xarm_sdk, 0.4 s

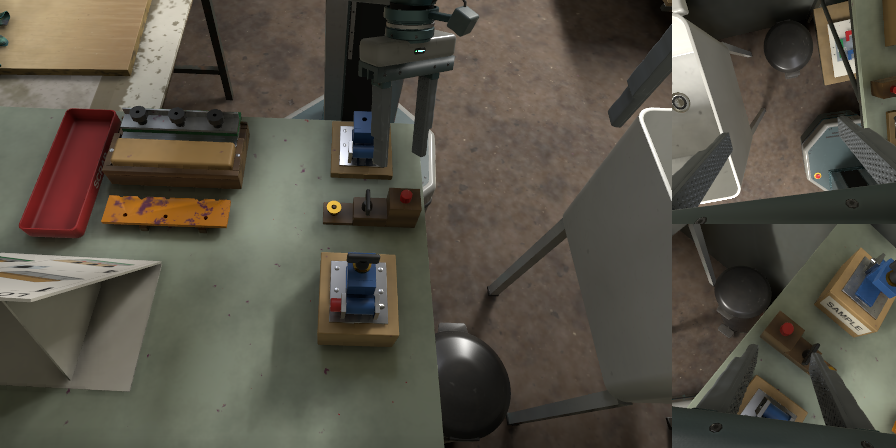R 511 54 914, 47 8 -88, 52 -83 20, 62. L 572 337 1095, 0 0 -100, 0 -100 0, 128. Base. Camera 938 -27 1451, -48 -1 -88, -9 100 4
right.set_servo_cartesian([511.1, 53.5, 914.5, 167.2, -25.7, 37.5])
right.set_gripper_position(413)
left.set_servo_cartesian([571.8, 336.8, 1095.4, 179.9, 0.1, 0.1])
left.set_gripper_position(850)
base.move(0.0, 0.0, 0.0)

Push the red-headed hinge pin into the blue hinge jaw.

right.set_servo_cartesian([551.6, 69.4, 904.9, 179.3, -44.2, 15.3])
right.set_gripper_position(288)
left.set_servo_cartesian([572.1, 336.7, 1095.2, 180.0, 0.1, 0.1])
base.move(-0.1, 0.0, 0.0)
